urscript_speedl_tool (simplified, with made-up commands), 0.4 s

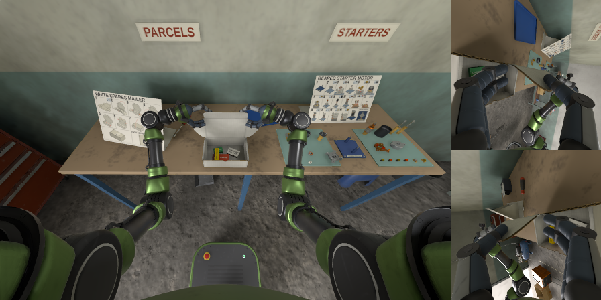R 101 489 571, -76 51 41, 53 85 -8, 58, tips 0 -39 145, 12 37 147, -12 37 147. L -98 489 573, 76 51 39, 53 -85 7, 58, tips 0 38 145, 12 -37 146, -12 -37 146. Base. Head 0 53. Camera 1589, 0 80 60, 100 0 0

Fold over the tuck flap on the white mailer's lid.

right: speedl(in_tool([-0.022, 0.018, 0.002, 0.13, 0.33, -0.50]), a=5)
right: rq_move(139)
right: set_thumb([0.000, 0.001, 0.002])
right: set_index([0.000, -0.005, 0.000])
right: set_middle([0.000, 0.000, 0.000])
left: speedl(in_tool([-0.020, -0.017, 0.000, -0.16, 0.31, 0.50]), a=5)
left: rq_move(138)
left: set_thumb([0.000, 0.000, 0.000])
left: set_index([0.000, 0.000, 0.003])
left: set_middle([0.000, 0.000, 0.000])
set_base([0.000, 0.000, 0.000])
set_head([0.00, 0.00])
